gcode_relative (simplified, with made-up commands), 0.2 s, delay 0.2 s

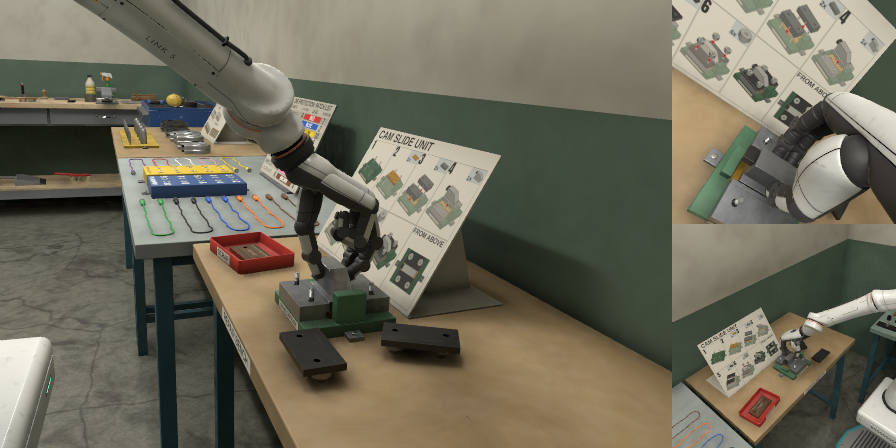R 601 173 82, -1 0 -100, 100 6 -1, 28, tips 21 42 176, 33 91 179, 8 91 178, -14 61 79, -31 60 73. Base. Camera 316 -655 389, 32 91 -26, 95 -31 4

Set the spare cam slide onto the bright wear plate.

G91 G1 X0.3 Y0.6 Z11.2 A0.0 B0.0 C0.0 S52.4
M100 (thumb) 1.0 -11.8 0.5
M100 (index) 0.0 11.2 -0.4
M100 (middle) 0.0 12.3 0.5
M100 (ring) 0.2 -2.5 5.5
M100 (little) -0.6 -1.9 3.9
